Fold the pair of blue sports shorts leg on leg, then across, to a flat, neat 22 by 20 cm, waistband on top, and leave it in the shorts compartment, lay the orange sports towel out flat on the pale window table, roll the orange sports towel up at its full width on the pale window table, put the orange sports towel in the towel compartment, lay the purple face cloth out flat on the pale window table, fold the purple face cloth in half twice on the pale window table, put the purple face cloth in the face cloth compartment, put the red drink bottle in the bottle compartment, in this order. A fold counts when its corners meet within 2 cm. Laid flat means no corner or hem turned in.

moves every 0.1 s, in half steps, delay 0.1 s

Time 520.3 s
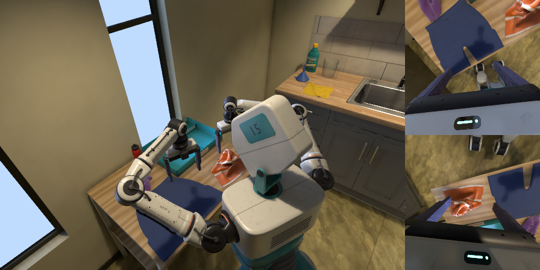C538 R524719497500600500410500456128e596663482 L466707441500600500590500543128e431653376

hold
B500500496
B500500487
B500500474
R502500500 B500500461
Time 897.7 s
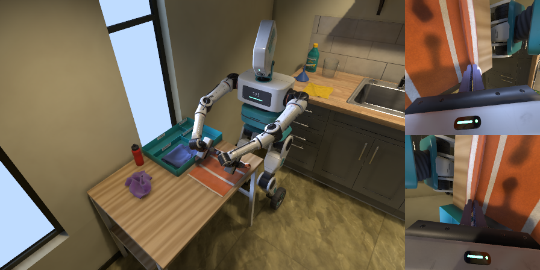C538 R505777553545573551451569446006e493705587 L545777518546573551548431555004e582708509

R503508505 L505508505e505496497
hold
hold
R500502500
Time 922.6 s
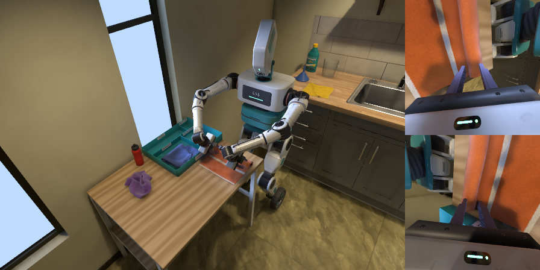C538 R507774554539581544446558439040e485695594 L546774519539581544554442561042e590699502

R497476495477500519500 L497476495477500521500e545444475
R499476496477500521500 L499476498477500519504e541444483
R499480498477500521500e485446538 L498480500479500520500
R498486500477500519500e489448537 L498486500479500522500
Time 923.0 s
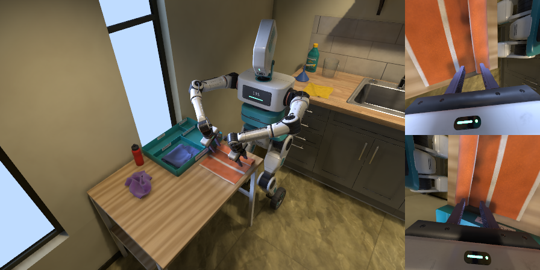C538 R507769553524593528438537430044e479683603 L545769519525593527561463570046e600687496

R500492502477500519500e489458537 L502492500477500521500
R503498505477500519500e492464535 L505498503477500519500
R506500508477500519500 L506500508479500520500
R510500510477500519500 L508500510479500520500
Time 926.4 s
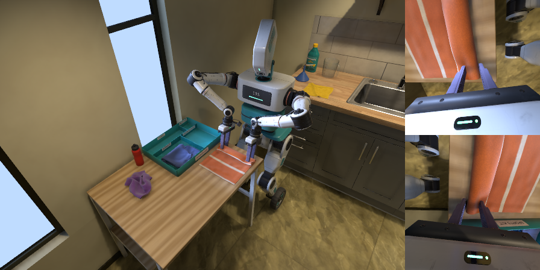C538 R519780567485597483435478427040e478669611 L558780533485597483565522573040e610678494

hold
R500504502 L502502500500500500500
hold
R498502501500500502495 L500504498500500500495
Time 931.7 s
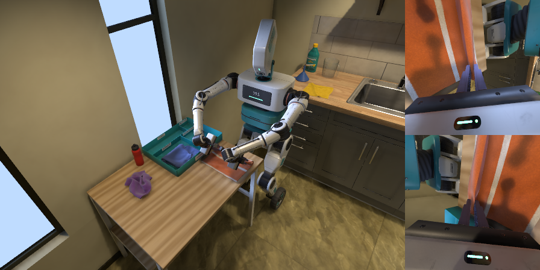C538 R511775559546573551452569446012e486698593 L550775523546572552548431554011e589702503

R503520505 L501520502e497500503
R503512505 L503512505e500496500
R501508502 L501504502
hold
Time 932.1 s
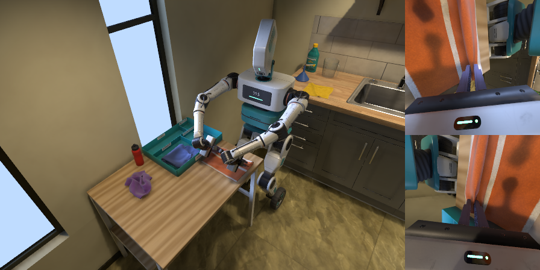C538 R510777558546572552452570446012e487701592 L550778523546572551548431554011e587703504

hold
R500500500500500500500
L500502500
hold
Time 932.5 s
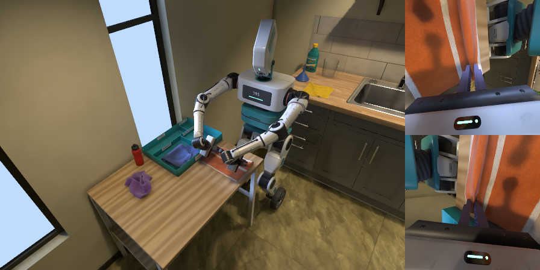C538 R510777558546572552452570447012e488701592 L550778523546572551548431554011e587703504

hold
R500500500500500500500
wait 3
R500500500500500500500
hold
hold
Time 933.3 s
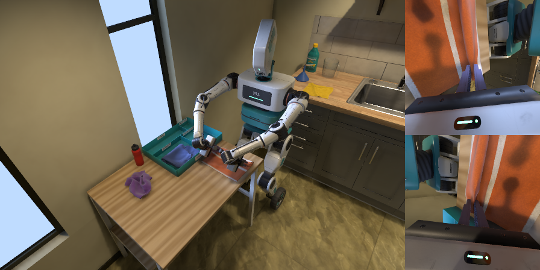C538 R510777558546571553452570447011e488701592 L550778523546572551548431554011e587703504

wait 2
R500508500495500503510 L500500502500500502510
R500514500493500504517 L498500501497498503518
R497512497488500509500 L494504499492498508500
R495512495485500513525 L493506494487500513526
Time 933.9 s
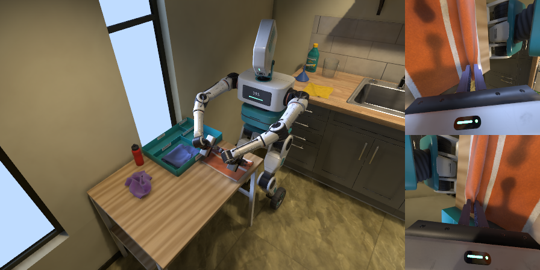C538 R510778558545573551451568445012e486700593 L550778523545573551548432555011e588702503

R493510494482500514500 L494506492484500515500
R494508490482500516517 L492504492482500516518
R490512490482500516500 L490510490482500516500
R488514489482500514510 L491512488484500515509
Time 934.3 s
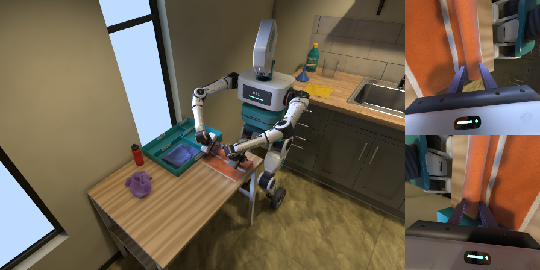C538 R510778557537583542445555438043e482693598 L548778522537583542555445562045e594696499

R488514489482500514500 L491510488484500515500
R490516490482502516511 L493512488482498514509e519476490
R490512490482502516500 L491510488482498514500e518474492
R488512491484500515509 L491510488484500515509e520476492
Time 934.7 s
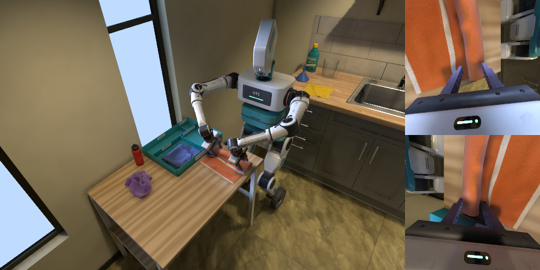C538 R508778555526592529439539431061e479687603 L547778521526592530561460569061e599691497

R488508491484500515500 L491506488484500515500
R492508492485500513500 L493504488484500515500
R492502492485500513500 L492500490484500515500
R492498492485500513500 L492498490485500513500
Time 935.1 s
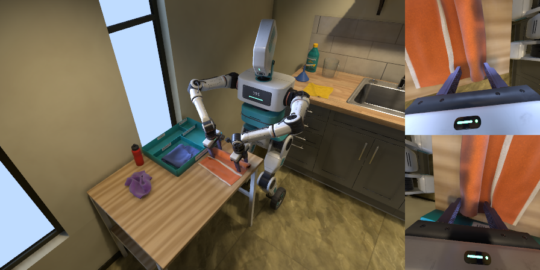C538 R506780553515597517436523427070e477682607 L545779518515597518565476573070e603685495

R489498487490500508500 L491498488490500508500
R487500485 L487500485
R485502484 L485502484
R487500485 L487502485
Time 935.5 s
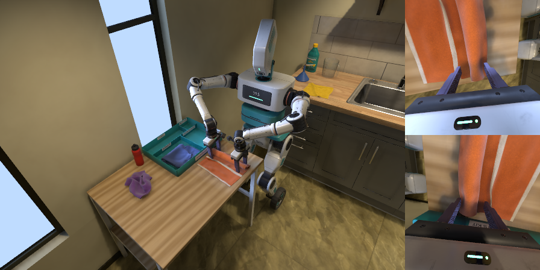C538 R504779550509599510434513426070e477680608 L542779515509599510566486574070e605683495

R487500485 L487500485
R487500485500500502500 L487500485
R487502485e507500489 L487500485
R487500487e506498491 L489500487
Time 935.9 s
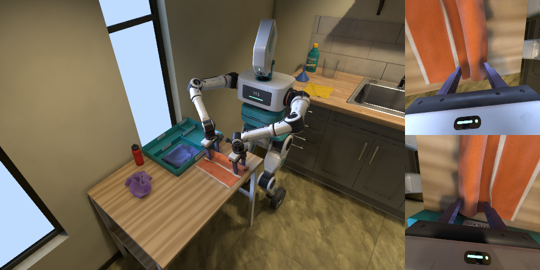C538 R501779547509599510435513426070e477681606 L540779512509599511566486574070e603685495

R492500492 L492502492
hold
hold
hold
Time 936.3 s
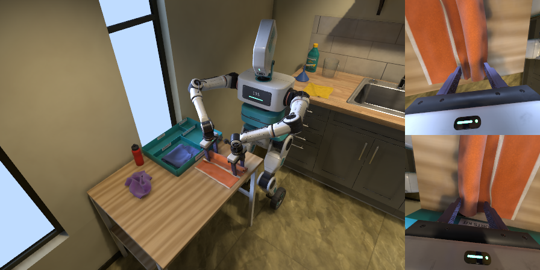C538 R499779545509599510434513426070e478681605 L538779510509599511566486574070e602686496

R499482496498500501497 L499482496498500501497
R497464495495500503492 L497466493493500504492e510470500
R500458500492500506500 L500460500490500508500e516460500
R505462505490500510490 L505464505487500511485
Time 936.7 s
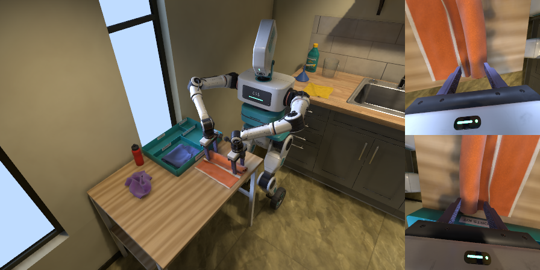C538 R498774544507600507434510425062e478679606 L537774509507600507566490574069e603683496

R511468515485500513493 L513468513485500513500
R519474523482500516491 L519474523482500514496
R525484526484502515500 L525484526482500514500
R524492528487500513496 L526492529484500515495
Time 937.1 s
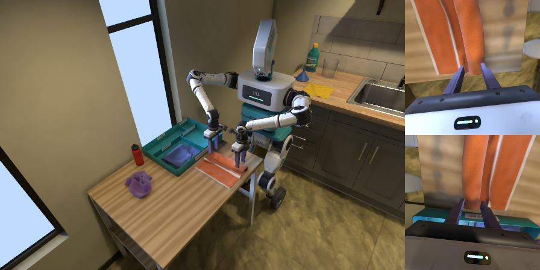C538 R502768548496600495434493425050e477670613 L541768513496600494566507575051e609674495

R526496531485500513500 L526496531487500513500
R528498531487500511500 L526498531487500511500e511478505
R518500519492500506500e507482504 L518500521e505482505
Re504490499
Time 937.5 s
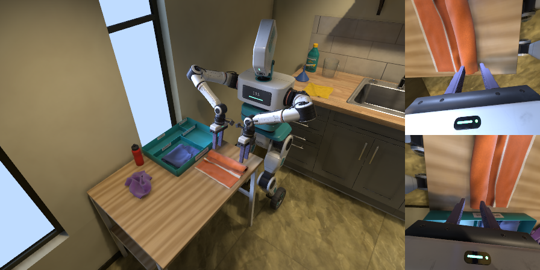C538 R508767554486598484435479427046e478663617 L546767520486598484565522573046e614668495

hold
L500500500500500500500
hold
hold
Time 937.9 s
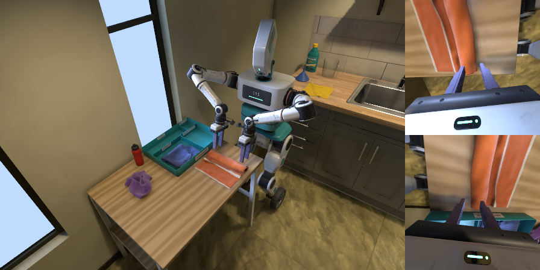C538 R508767554486598484435479427046e479662617 L547767520486598484565522573046e613667496

R490508490498500501497 L494508492500500502497
R480518479497500503500 L488518489497500503495
R484524480497500503500 L490524491
R491524488495500503500e491528494 L495526495498500501500
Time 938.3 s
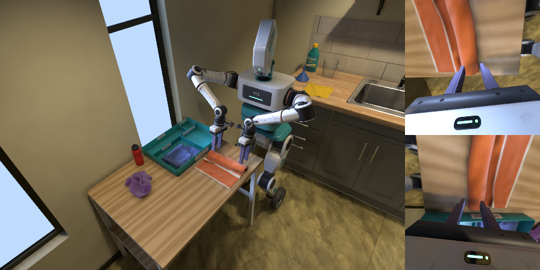C538 R505770551485597483435477427046e479663616 L545769518484597483565523573046e613668496

R495528497e486536499 L499528496
R498530500e491530496 L500532500
R500534498 L500536500500498502500
R500534500 L500534500
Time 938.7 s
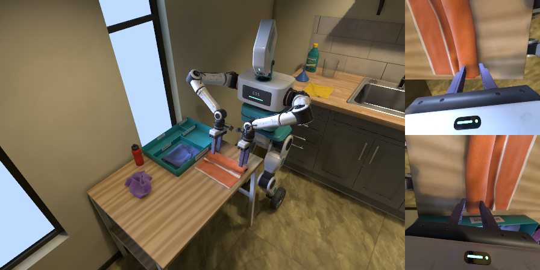C538 R504776550484597481436475428043e477670614 L545776518484597482564525573041e610672495

R500522500 L500522500500500500500
R500508500500500502497
hold
hold
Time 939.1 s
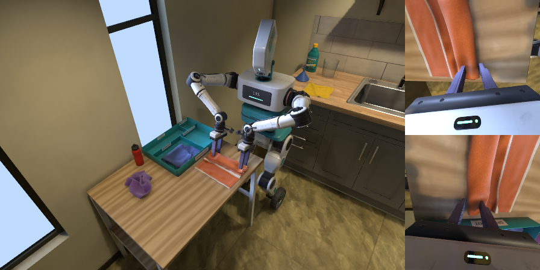C538 R504780550483597481436474428043e477673612 L545780518484597481564525573041e609675495

hold
R500502502
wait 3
R498504500500500498500 L500504502
L500506502500502500500
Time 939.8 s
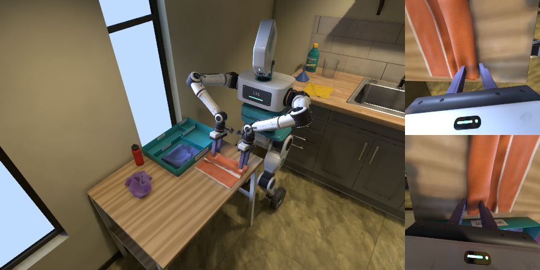C538 R504780550483597481436474428040e477673612 L545780518483597481564525573041e609675495

R498504500
R500504500
L500504500
R498506501502500500496 L500506500500500500495
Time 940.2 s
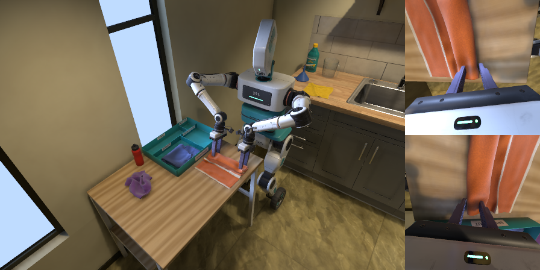C538 R504780550484597481436475428040e476673612 L545780518483597481564525572041e609675495

R496504499500500502500 L498504500500500502500
R497504497497502503490 L497504497497500503489
R495504495495502505500 L495504497495500505500
R495504497493500504495 L497504497493500504495
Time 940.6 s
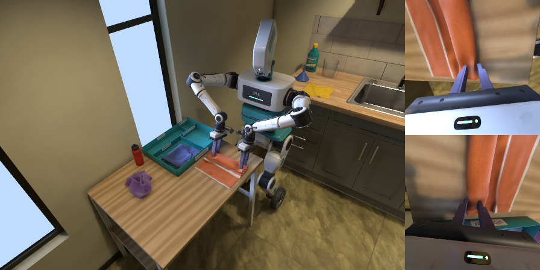C538 R504780550481596479436472428031e477673612 L544780517481596479564529572030e609675495

R495504497492500506500 L497504495492500506500
R495504495492500508493 L497506495492500506495
R495504495490500510500 L496506493490500508500
R495504495490500510493 L497504495490500510493
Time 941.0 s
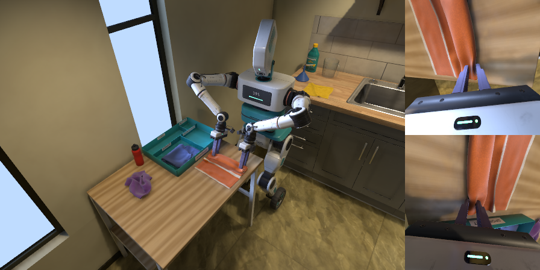C538 R503780549476593473438464430022e477673612 L543780517476593473562536570022e608676495

R493502494492500506500 L495504495492500506500
R496504493498500501491 L496504493498500501491
R497504495500500500492 L497506495500500500491
R499504498500500500493 L499508496500500500493
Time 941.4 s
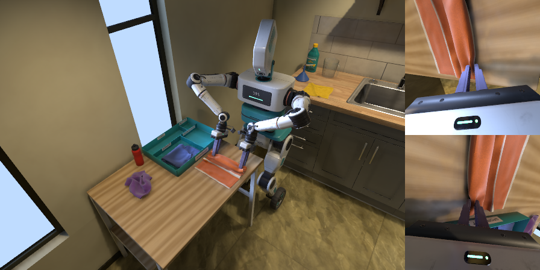C538 R502780548473591469439458432013e476674611 L543780516472591469560542568013e607677495

R499506498500500500493 L501506496500500498493
R499506498502500500493 L500506498500500498494
L499508498500500498494
R499504498500500500494 L499508498500500500494
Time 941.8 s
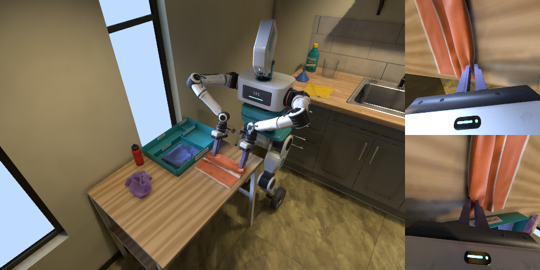C538 R502780548472591469440458432012e477674611 L543780516472591468560542568012e607677495

R498504500500500500494
R498506500500500500494
hold
hold
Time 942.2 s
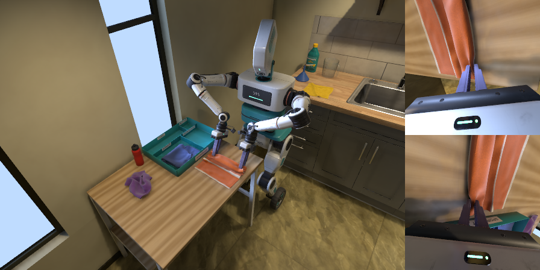C538 R502780548472591468440458432012e477674611 L543780516471590468560543567012e607677495

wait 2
R506500508505500497500e492510508 L506502501505498495500
R516494518508500494500e488512516 L511496505508498492500
R521494523510500492500e491504514 L514496509510500490500
R521494525510500492500 L517496514510500490500
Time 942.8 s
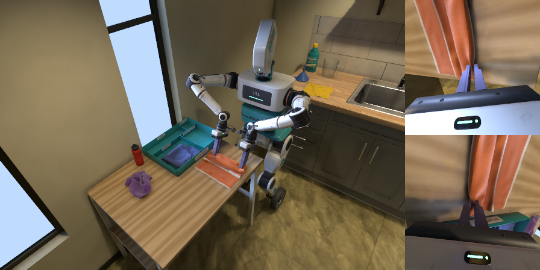C538 R504779550474592471439461431012e475676613 L543779516474592470561539569011e608676495

R519494523510500492500 L519496517510500490500
R519494523510500490500 L522498521510500490500
R521496525510500490500 L523498524512498491500
R521496525512500491500 L525498524513498489500
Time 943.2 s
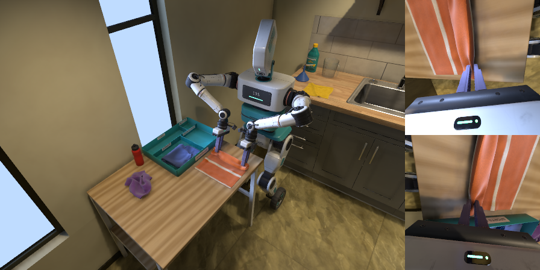C538 R508777555480595478436470429012e475675615 L547778520480595477564530571010e610674495

R521496523512500491500 L525498526513500489500
R521496523515500489500 L525498526513500487500
R521494525518500484500 L525496524516500483500
R519492525521500480500 L522494521521500480500
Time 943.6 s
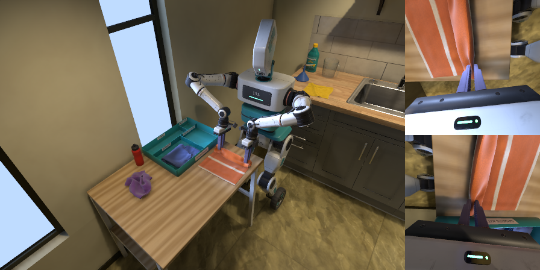C538 R513776561488598487435482426012e474674616 L552777526488598487565518574010e612673494

R514494518523500481500 L517494516523500479500e502502499
R509494512523500481500 L512494511523500479500e496508499
R506494510523500481500 L508494508523500479500
R504496507523500481500 L507494506523500479500
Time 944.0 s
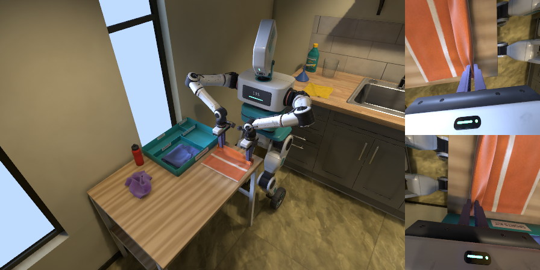C538 R517775565503600503434504425011e473676617 L556775530503600503566496575010e612674494

R503496505523500481500 L505496503521500478500
R501496504523500481500 L504496501521500478500
R500496502523500481500 L500496500521500480500
R497494497523500481500e511518470 L499496498521500480500
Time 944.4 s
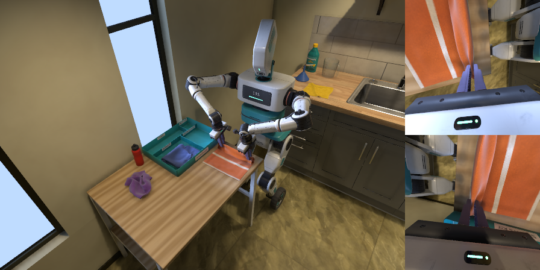C538 R517774566518596520436528428011e473681615 L557774531519596521564472572010e610680493

R495494497523500481500 L497496493521500478500
R493496494522500483500 L496496491523500479500
R490498491520498484500 L492498490521500480500
R488500489520498484500 L491500488518500484500
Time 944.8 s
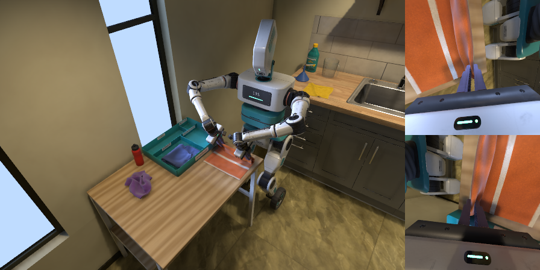C538 R517772565533587536442549435011e476686608 L556773530533587537558451565009e604687495

R485502484518500486500 L486502482516500485500
R480504479513500489500e526526461 L483504478511500486500e456526521
R477506476512500491500e533524456 L479504475511500488500e454524528
R475506474512500493500 L478506472510500490500
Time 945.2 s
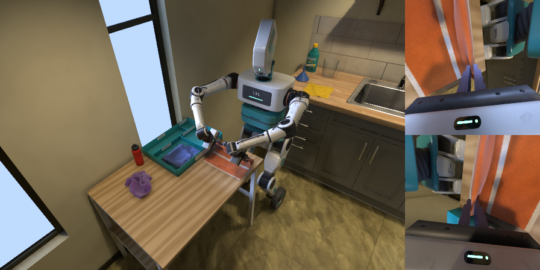C538 R513772561542577547449563442011e480693600 L553773526542577548551436558009e595694499

R475506474507500496500 L478506472506500493500
R475506476 L478506472
R479506477 L481508475
R482510479 L484510480
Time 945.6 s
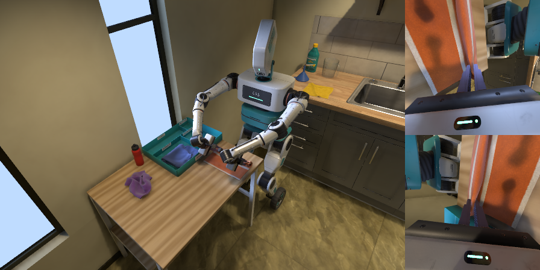C538 R508773556546572551452569446011e488700591 L548774520545572552548431554009e585701505

R490516490 L492516490
R500520500 L498520500
R501514502 L501514502
hold
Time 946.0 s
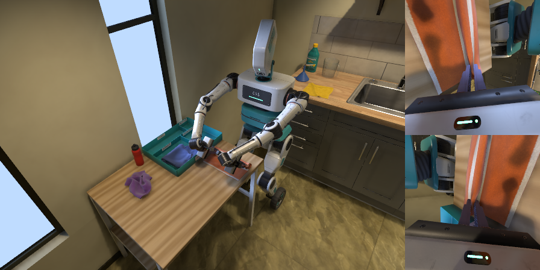C538 R506776553546573551452569446011e492703588 L546777518546572552548431555009e581705509

L500502500
L500502500
R500500500500500500512 L500502500500500500513
R500498500 L500498500
R498494500500498500523 L498492500500502500525
R498492500 L499490498
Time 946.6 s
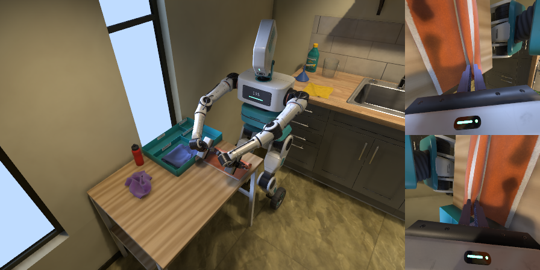C538 R506777553546573551452569446011e492703588 L546777518546572552548431555016e582705509

R500492498500500500500 L498492500500500500500
R500494498 L500496500
hold
hold
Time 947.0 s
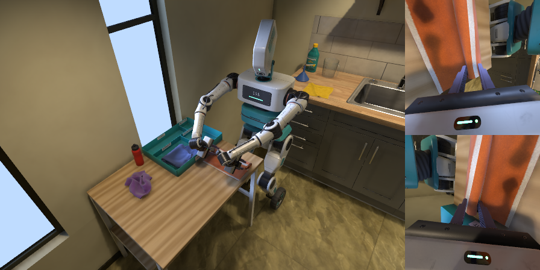C538 R506775553546573552452569446034e492703588 L545776518546573551548431554034e581704509

hold
R494492492492500508505 L492490492492500508505
R487482485482500516508 L485480486482500516508
R487478485478500517500 L485474486479500520500
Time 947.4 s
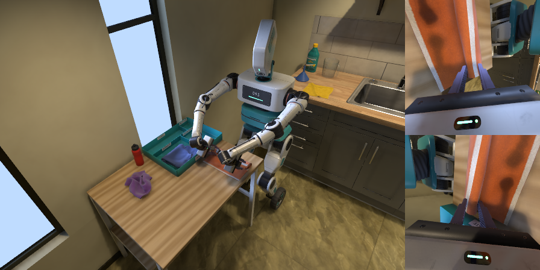C538 R505774552542577548449564443034e491701589 L544774517543577548551436557034e583702508

R489480487479500518510 L487478487479500520507
R489480487479502518500 L487480487479500518500e534446479
R489480485479502518500 L489480487479500518500e533448483
R487484487478500517500 L489484487481500518500e534454485
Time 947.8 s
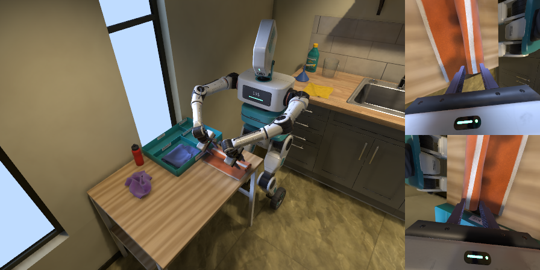C538 R502769549530589535441546434044e483689596 L541769514531589534559454566044e591690501

R487492487479500518500 L487492485481500520500
R485496486479500518500 L488496483479498518500
R481500483479500518503 L486498480479498518503
R477500482479500518500 L487500478479500518500
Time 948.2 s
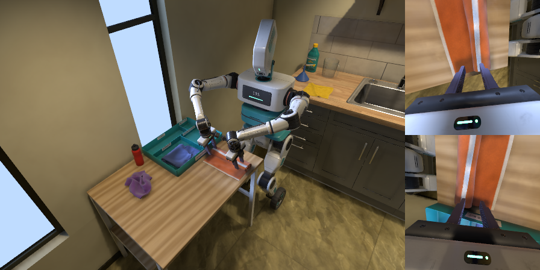C538 R499768545517597519436526428044e480681603 L538768510517597519564474573044e598681498

R477500484479500518500e495468521 L487500475479500518500
R477500484479500520500e495472521 L485500474479500520500
R477500484479500518500e493482521 L487500475481500518500
R486500489488500509500e497488512 L493500486490500510500
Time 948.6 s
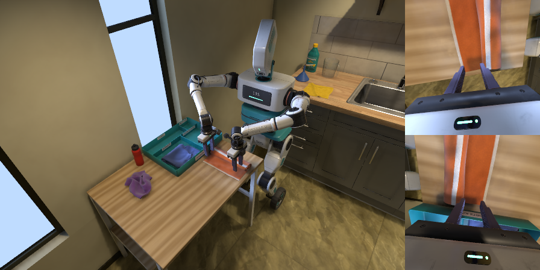C538 R494768542503600504434504425047e478675608 L535768505503600503566496575047e604677496

L497500495
hold
hold
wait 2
R489510493502500499497 L498512491500500498497
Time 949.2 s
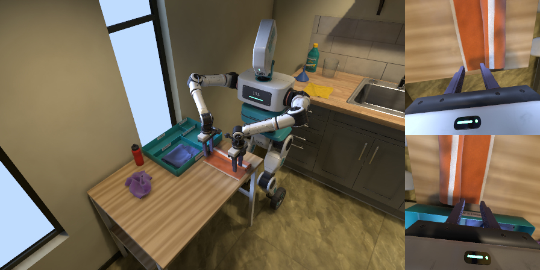C538 R493768541500600500434500425047e478674609 L535768504500600501566499575047e605675496

R481522485503500497500 L494524480502500499500
R479530485505500497500 L494530480505500497500
R484530488504500499500 L495528485
R490528491502502499500 L496530489500502498500e487514503
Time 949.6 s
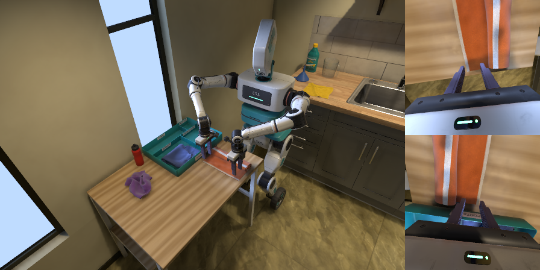C538 R490772538502600503434504425044e478678606 L534772501502600503566497575047e603679496

R495530495 L497532493500500498500
R497534497500500500500 L499532498
R498532500 L500532498500500500500
R498518500 L500520498
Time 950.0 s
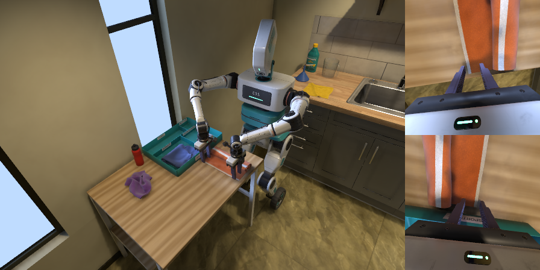C538 R488778537503600504433505426044e479683603 L533778499503600504566495575044e601683496

R500506500 L500506500500500500497
L500500502500500500497
L500500500500500500497
L500500500
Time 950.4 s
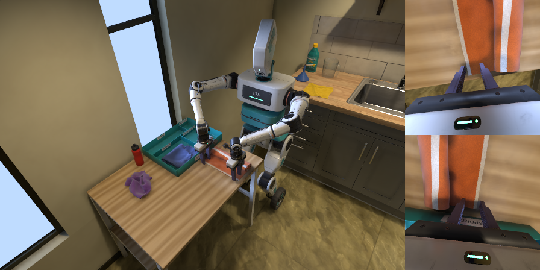C538 R488781537503600504433505426044e479684603 L533781499504600504566495575041e600685496

hold
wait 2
R500502500
L500504500
R500502500 L500508500
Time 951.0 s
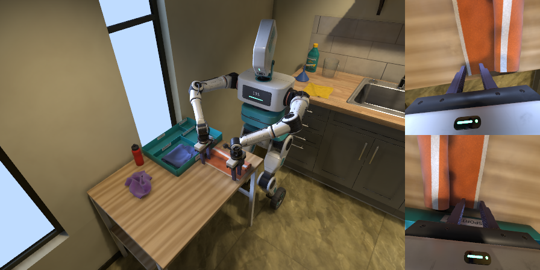C538 R488781537503600504433505426044e479684603 L533781499504600504566495575041e600685496

R500504500 L500508500
L500506500
R500502500 L500508500
R500504498
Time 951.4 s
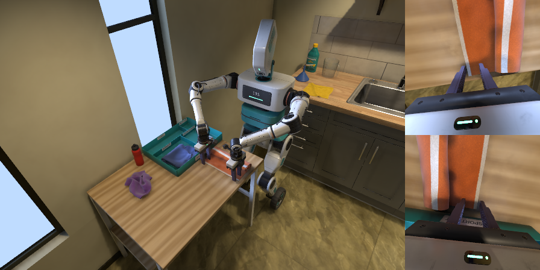C538 R488782537503600504433505426044e479684603 L533783499504600504566495575041e600686496

hold
R500502500500500498493 L500508500500500500496
hold
R500502500500500500500
